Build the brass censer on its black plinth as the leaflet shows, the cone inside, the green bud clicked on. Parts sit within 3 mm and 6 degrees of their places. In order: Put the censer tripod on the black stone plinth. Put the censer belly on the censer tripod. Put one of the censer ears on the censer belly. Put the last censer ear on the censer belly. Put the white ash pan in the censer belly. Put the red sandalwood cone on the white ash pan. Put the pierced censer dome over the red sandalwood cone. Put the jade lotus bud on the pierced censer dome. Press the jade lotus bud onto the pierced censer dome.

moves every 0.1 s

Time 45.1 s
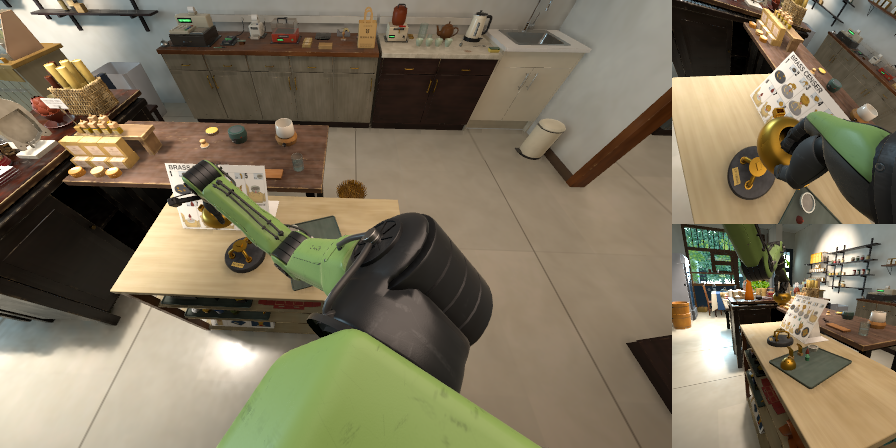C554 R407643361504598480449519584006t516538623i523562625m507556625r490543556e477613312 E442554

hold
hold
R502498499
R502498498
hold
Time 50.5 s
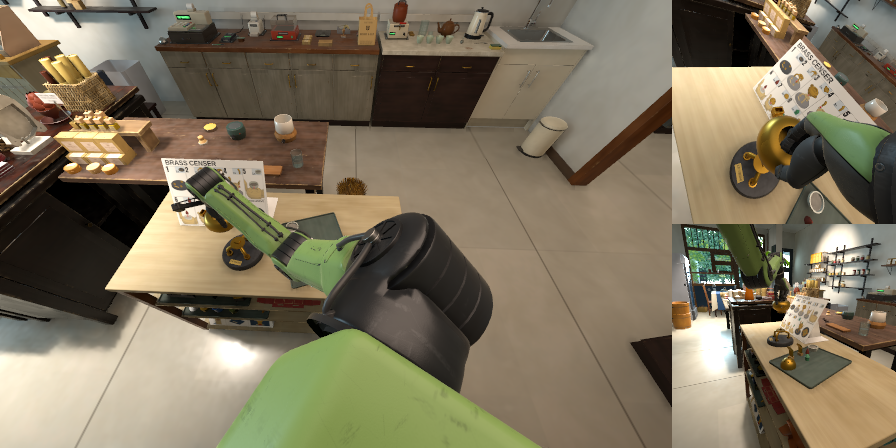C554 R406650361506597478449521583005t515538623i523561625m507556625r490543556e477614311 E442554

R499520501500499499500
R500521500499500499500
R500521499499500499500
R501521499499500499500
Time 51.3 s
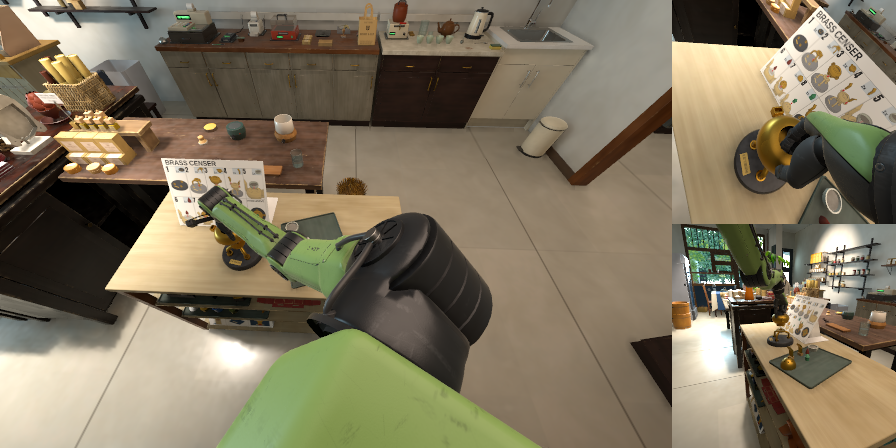C554 R406669360511596474449528581005t515538623i523561625m507556625r490543556e475613311 E442554

R502508498
hold
hold
hold
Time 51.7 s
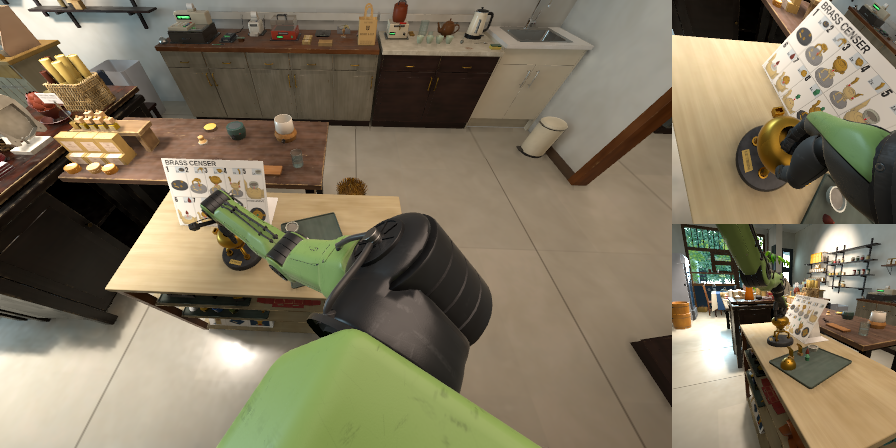C554 R407672359512596473449529581005t514539623i523561625m506556625r490543556e475613310 E442554

hold
hold
hold
R501496501501501500500
hold
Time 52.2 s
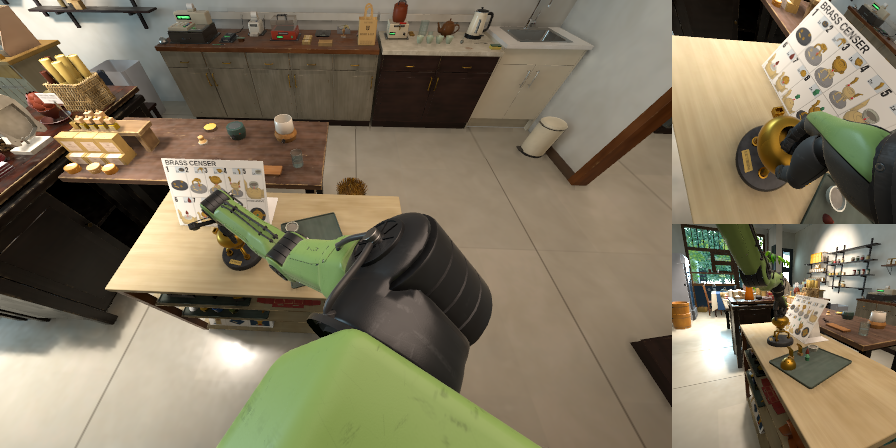C554 R407671359512595473449530581005t514539623i523561625m506556625r490543556e475613310 E442554

R500499501
R500502500501500500500
R501503500
R501502500
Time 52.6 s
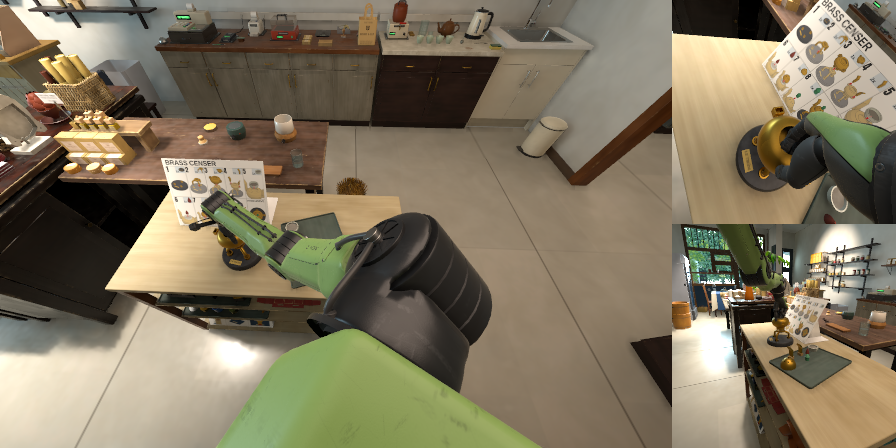C554 R407673359512595472449530581005t514539623i523561625m506556625r490543556e474612311 E442554

R501502500
R501501500
hold
hold
hold
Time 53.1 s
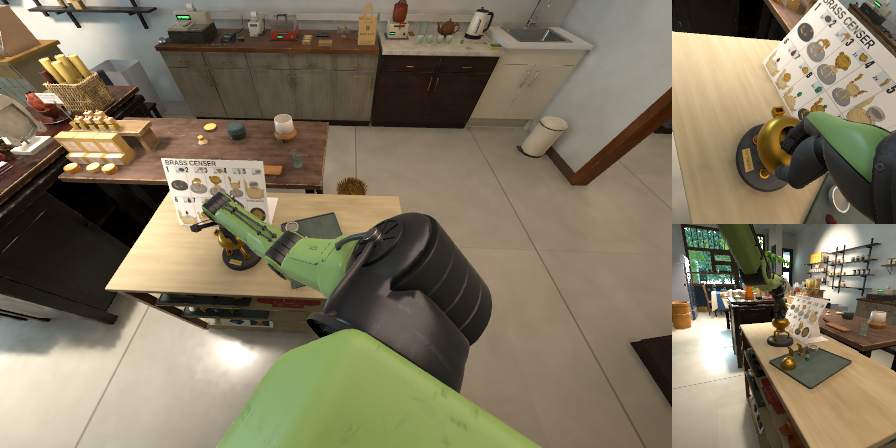C554 R407674359512595472449530581005t514539623i523561625m506556625r490543556e474612311 E442554

R501497500501501501500t503516494m500491496
hold
R501499501
R501501501
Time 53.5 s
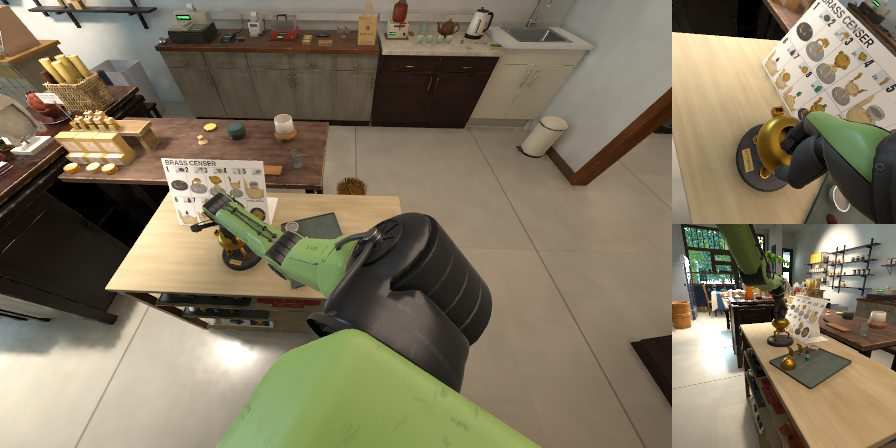C554 R407675359512595472450530581005t514539623i523561625m506556625r490543556e474612311 E442554

hold
hold
R500500500500501500500t502512495i500492497m499493496
Rt501504499i500497499m500497499
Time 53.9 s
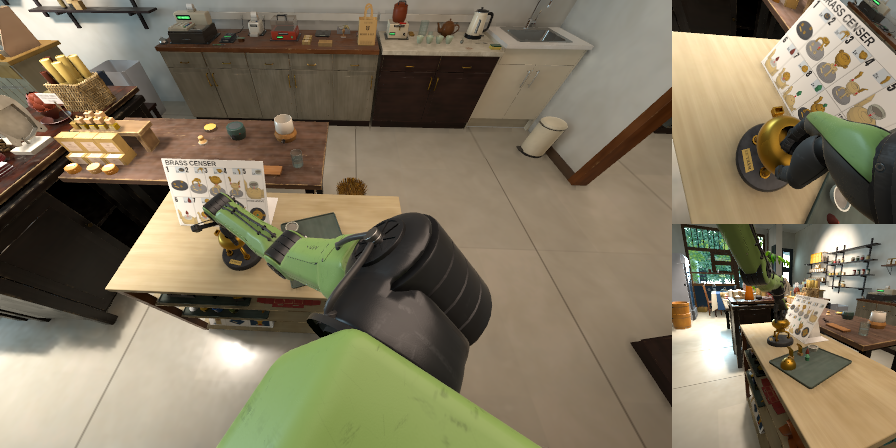C554 R406675360512595471451531581005t514538623i523560624m506556625r490543556e473612311 E442554

Rt500499500i500501500m500501500
Rt500498500i499503500m500502500
R501500499t500497500i500503500m500503500
Rt500496500i500504500m500504500
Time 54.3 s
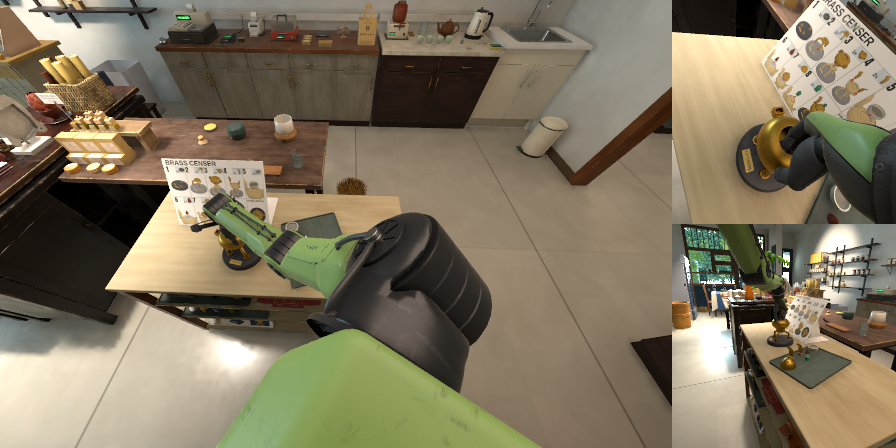C554 R406675360511595472451530582012t514535623i523564625m506559625r490543556e473612311 E442554

Rt500486501i500513501m500516500r500498504
Rt500483501i500516501m500518500r500497506
Ri500511500m500513500r500498507
Rt501493500i501502500r500499506
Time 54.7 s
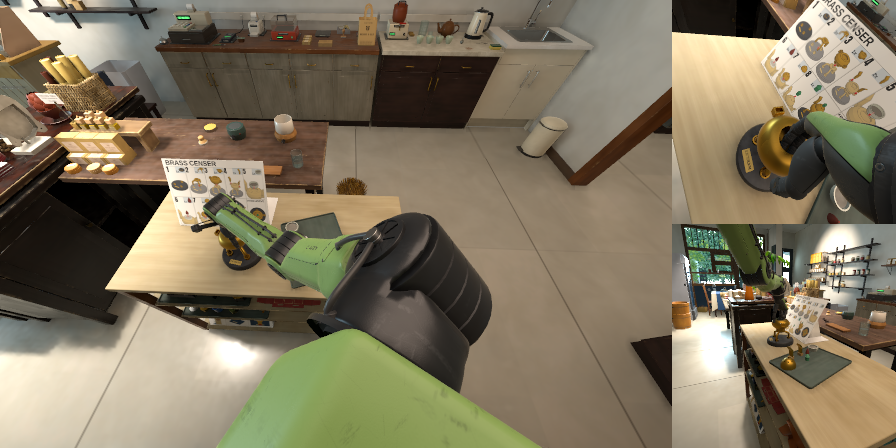C554 R406675360511595472450530582044t514519624i523579626m507577625r490540563e474612311 E442554

hold
Ri500498500r500500502
R500499500
R500492500
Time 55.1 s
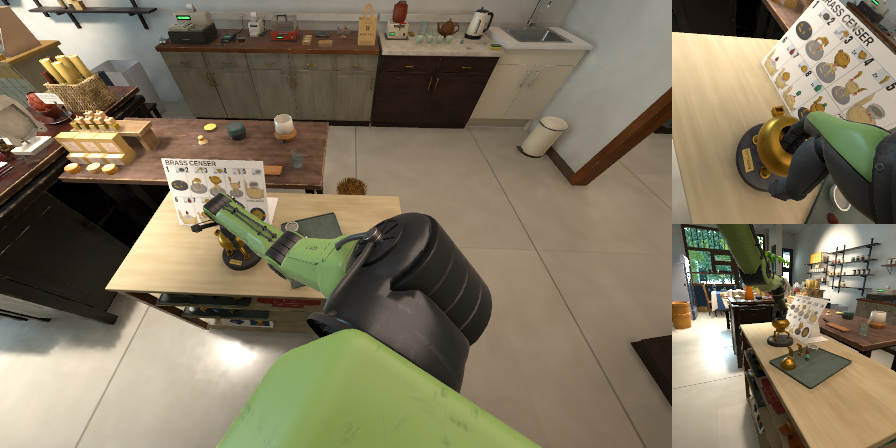C554 R407675360511595472451530582045t515517624i524577626m507577625r490540566e474612311 E442554

R500483500
R500475500
R500472500
R500475500
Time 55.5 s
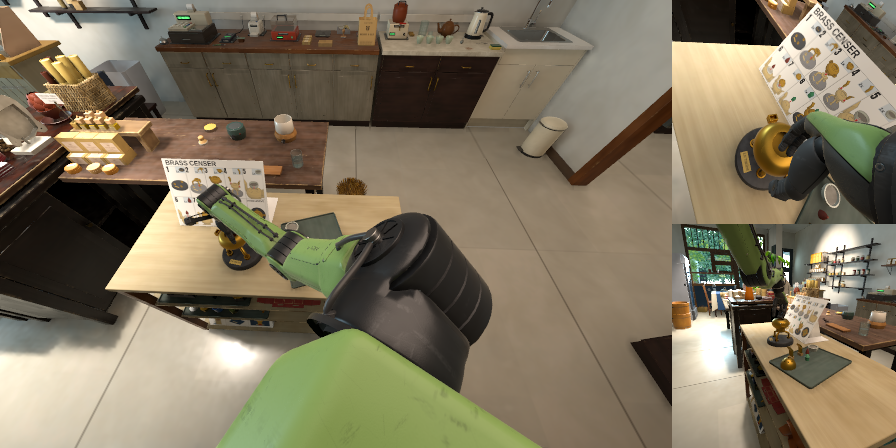C554 R407665360511595472451529582045t515517624i523577626m507577625r490540566e474612311 E442554

R499481500
R499490500
R500496500
hold
R500500499500500500500
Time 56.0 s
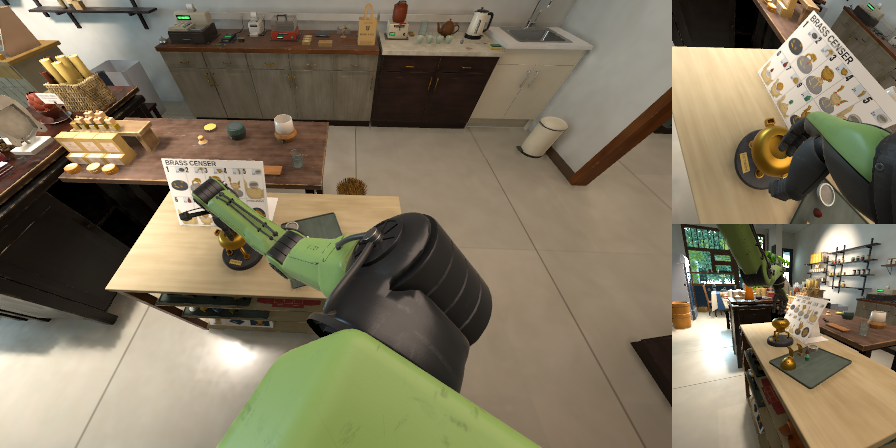C554 R407661360512595472451530582045t515517624i523577626m507577625r490540566e474612311 E442554

hold
hold
R499500500
R499501500
hold
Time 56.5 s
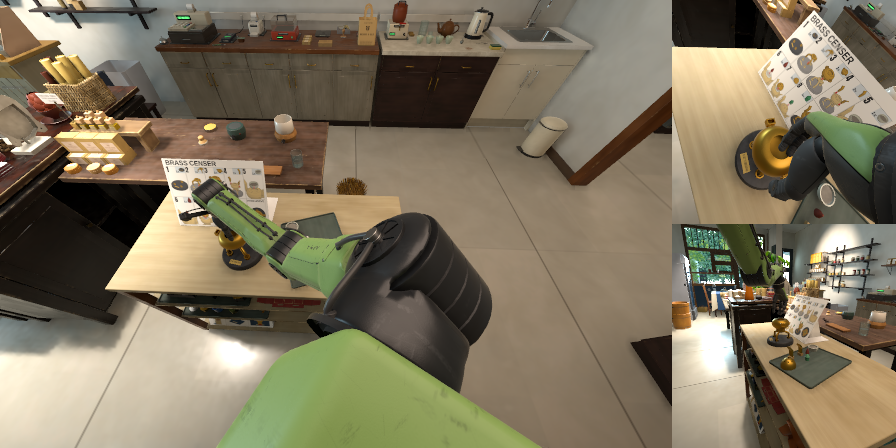C554 R406661360511595472451530582045t515517624i523577626m507577625r490540566e474612312 E442554

hold
hold
R505499502504496501500t500508500i500491500m500491500
R510499504508491502500t500512500i500488500m500488500
R518499506513487504500t500502500i500499500m500499500
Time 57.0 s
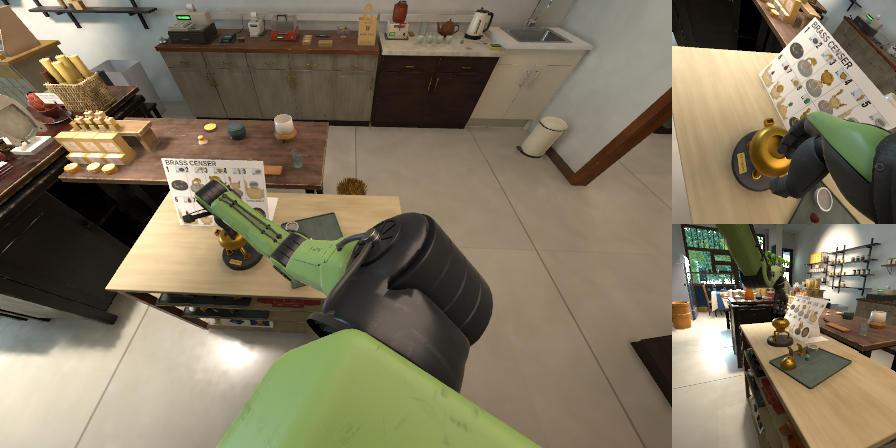C554 R408661361512597478446525580031t515524624i523570626m507570626r490540566e477615311 E442554

R523497507517485505500t500510498i500496499m500496498r500500499
R527496506519484504500t500503500i500496500m500496500r500500501
R527495505520483503500t500503500i500495500m500495500
R527495504521483503500i500499500m499500500r500500501
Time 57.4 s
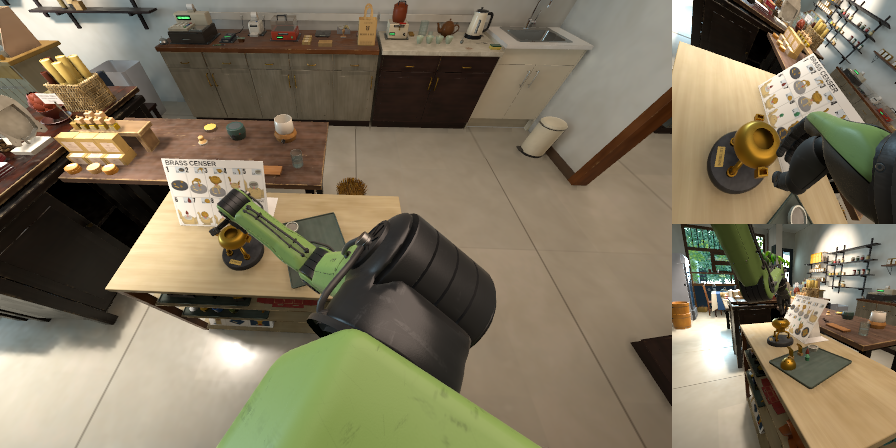C554 R418660364508600506428501569021t515529624i523565626m507565625r490540566e493624306 E442554

R527495503521484503500t501509498i500495499m499496499r500500498
R528494501522484502500t500501500i500499500m500499500r500500499
R528493501522484501500t500504499i500497499m500497499
R528492499522484501500t499496501i500502500m500501500r500500501
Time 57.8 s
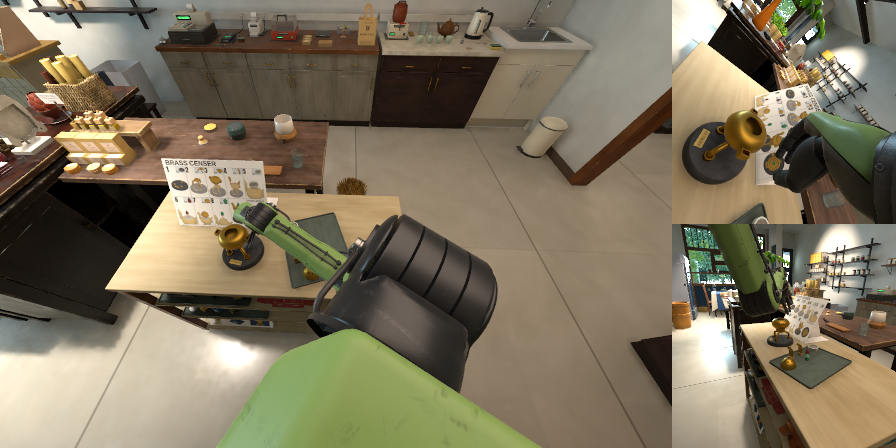C554 R429657367500593537414481548016t516532623i523563625m506564625r490540565e513630302 E442554

R527492499521484501500m500501501
R527491498521484500500i500502501
R527491498521484499500
R526490498521483499500
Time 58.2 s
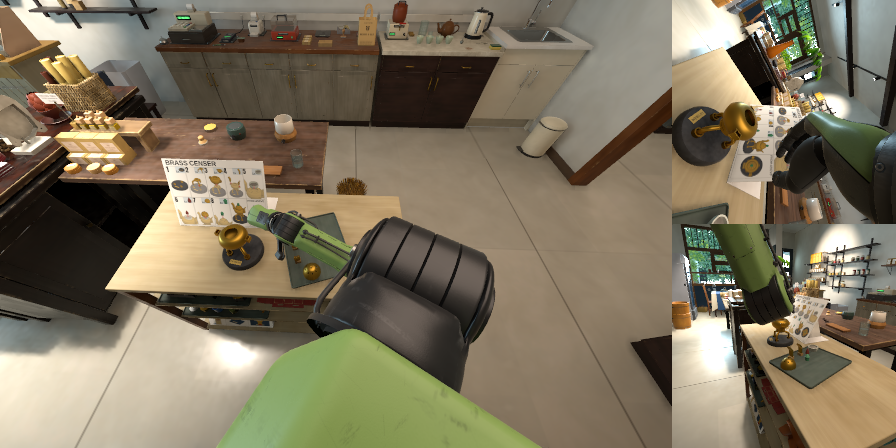C554 R440653367488578562407470520020t515530624i524565625m506565626r490540566e534628302 E442554

R525490498520483498500
R524490497519482498500
R523490498519481497500
R521490498518480496500
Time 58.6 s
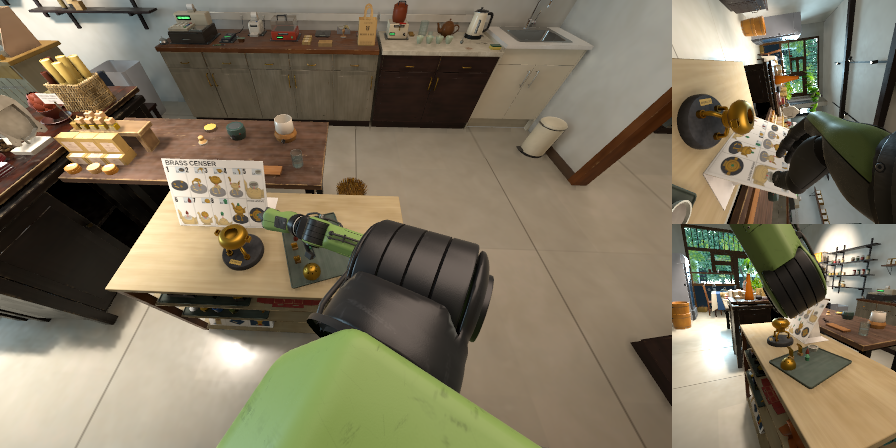C554 R448648366474561575405471491020t515530624i524565626m506565626r490540566e553619307 E442554

R519490498517480496500
R518491498516479495500
R517491499515479494500
R515490500514479493500
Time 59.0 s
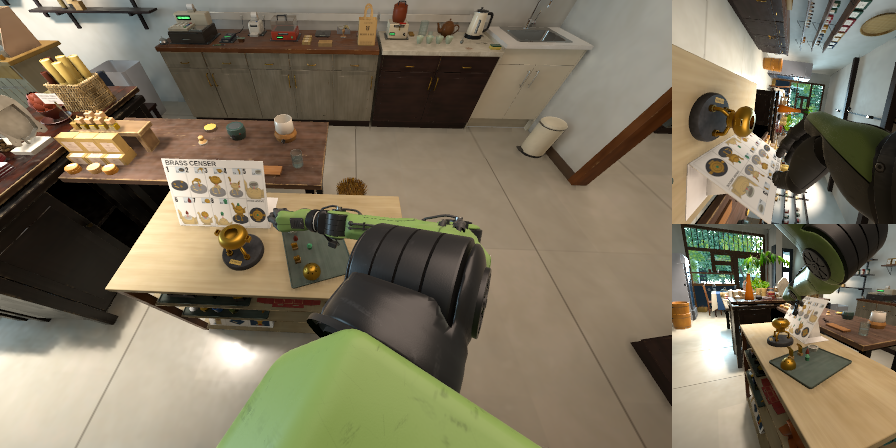C554 R455643366455545577411483458020t515530624i524565626m506565626r490540566e566603317 E442554

R513490500514478493500
R512491500513478493500
R511491501513477493500
R510491501512477492500
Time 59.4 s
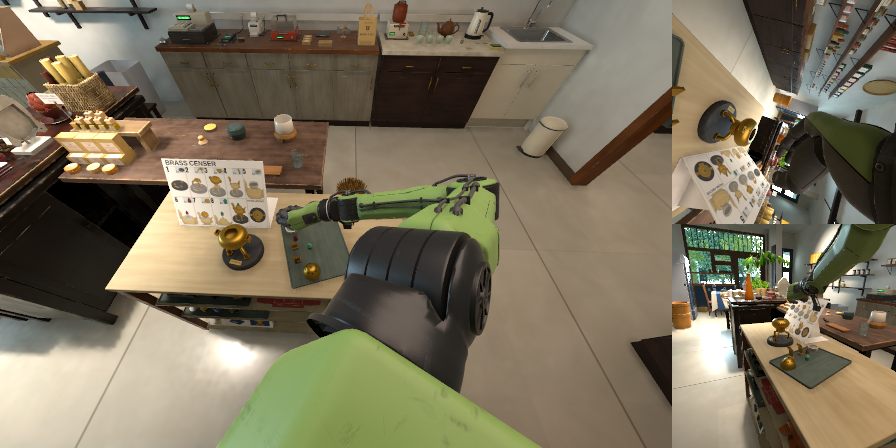C554 R460639365436536568428503431020t515530624i524565626m506565626r490540566e569584330 E442554

R509491502512478492500
R508491502512478492500
R507490503511477492500
R507490503511477491500
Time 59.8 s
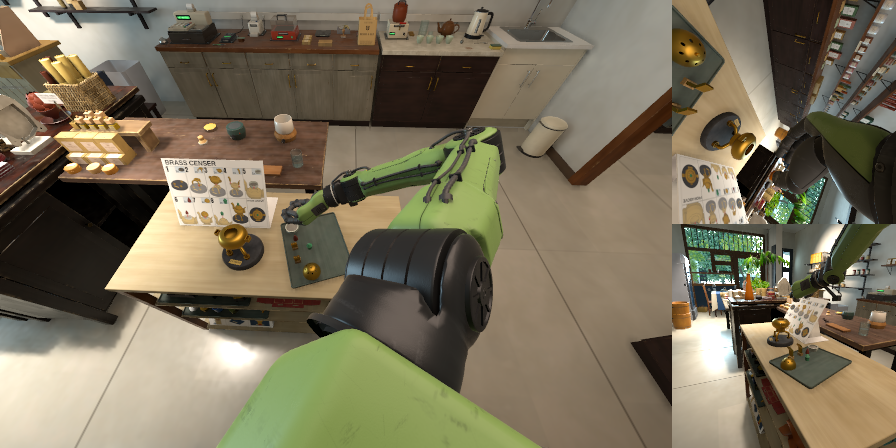C554 R464635365419534548459525412020t515530624i524565626m506565626r490540566e564565341 E442554

R506491503511477491500
R504491503510477492500
R503491504510477492500
R503492505510477491500
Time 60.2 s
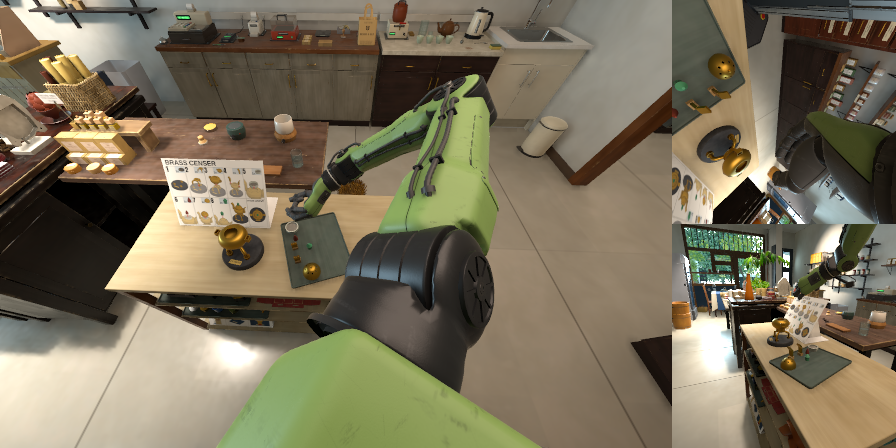C554 R465632366411537528488540409020t515530624i524565626m506565626r490540566e552548349 E442554

R501493505509477491500
R500493505508477492500
R498494504507479493500
R498496503506484495500
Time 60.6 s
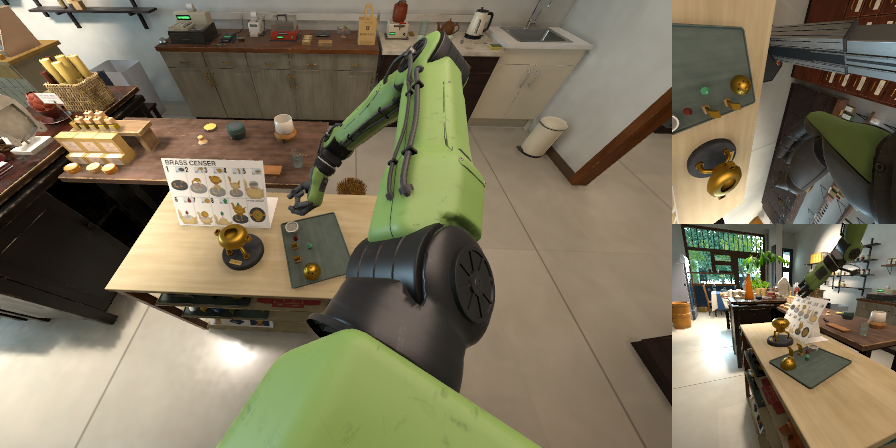C554 R466629367412547501526551418020t515530624i524565626m506565626r490540566e535537353 E442554

R498497502504489496500
R499498501502494498500
hold
hold
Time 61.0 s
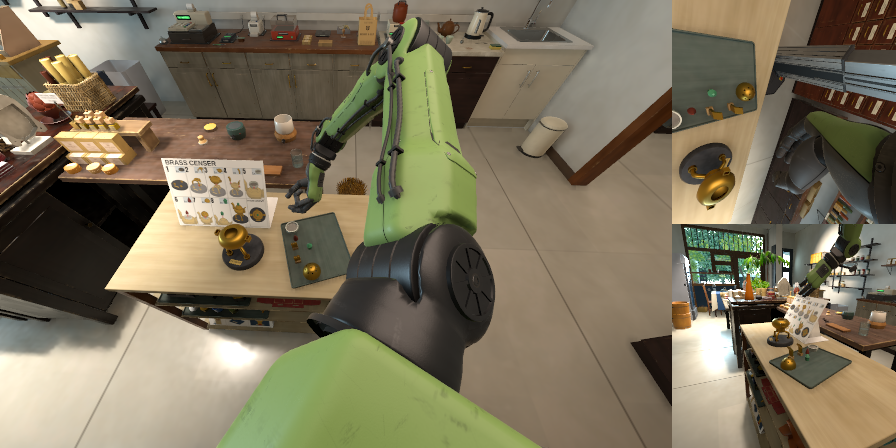C554 R465628367414550493537553423020t515530624i524565626m506565626r490540566e529534354 E442554

hold
R500501500
R500504500e499504500
R500510500e499509500
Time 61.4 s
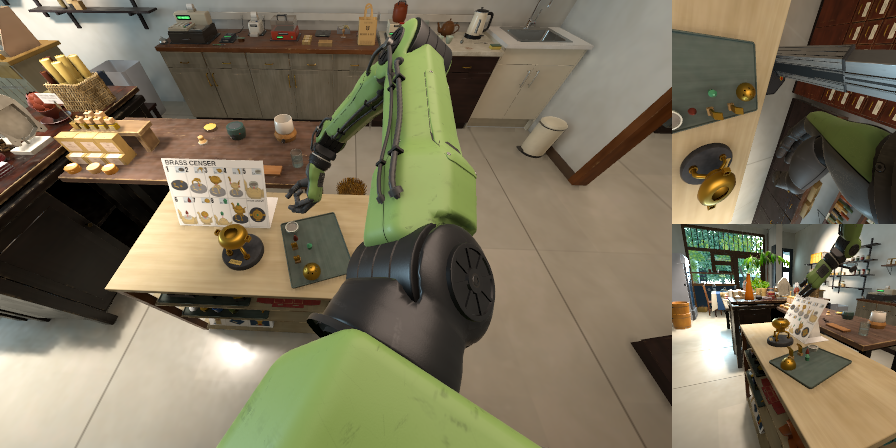C554 R465628367414550493536553423020t515530624i524565626m506565626r490540566e529534354 E442554

R500515500e499515500
R500519500e499519500
R500523500e499521500
R499527500e499524500
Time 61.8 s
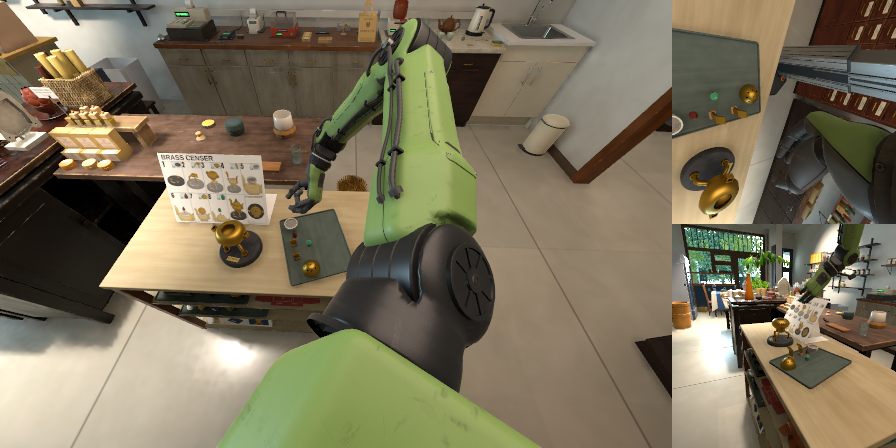C554 R465629367414550493536553423020t515530624i524565626m506565626r490540566e529535354 E442554

R499528500e499524500
R499527500e499524500
R499526500e499524500
R499525501e499523500
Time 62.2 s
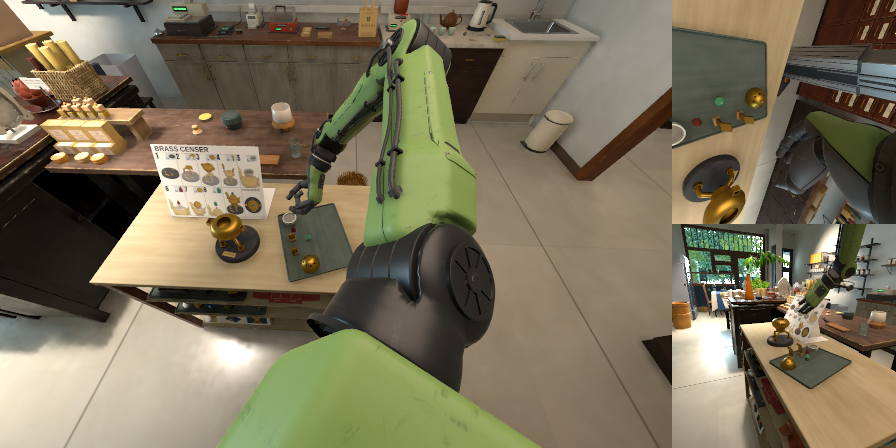C554 R465630367414550494536553424020t515530624i524565626m506565626r490540566e529535354 E442554

R499524501e499523500
R499526501e499523500
R499526500e499523500
R499525500e499523500
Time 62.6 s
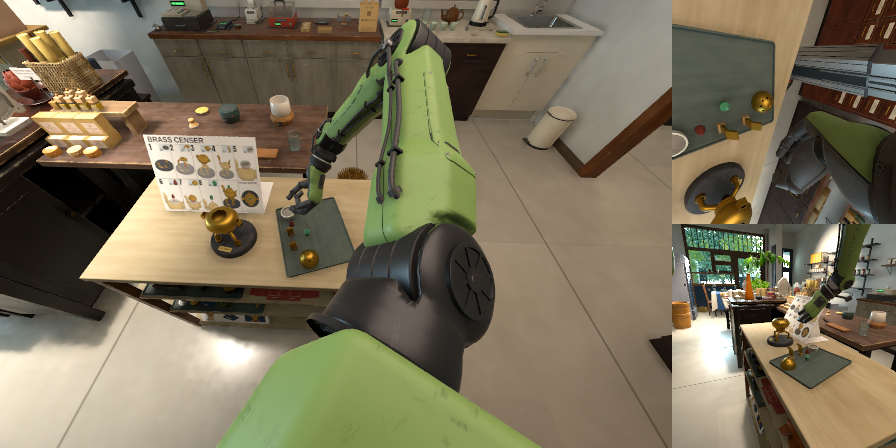C554 R466630367414550494536553424020t515530624i524565626m506565626r490540566e529535354 E442554

R498524500e499523500
R498524501e499523500
R499524501e499523500
R499525501e499523500
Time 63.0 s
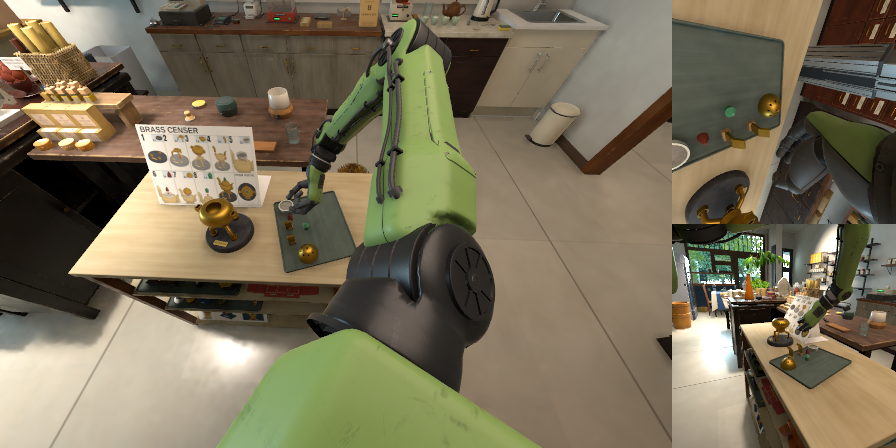C554 R465630367414550494536553424020t515530624i524565626m506565626r490540566e529535354 E442554

R499526500e499524500
R499525500e499523500
R499525500e499523500
R499524501e499523500
